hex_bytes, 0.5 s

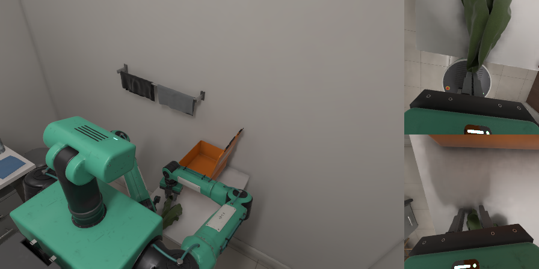R -58 1049 791, 0 100 0, 95 0 -31, 36. L -124 1026 578, 8 99 14, 88 0 -48, 2. Base. Camera 1063, 6 61 79, 99 -10 0

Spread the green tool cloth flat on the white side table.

8038027FF8078107FFBA0800800800800800800FFF800800800
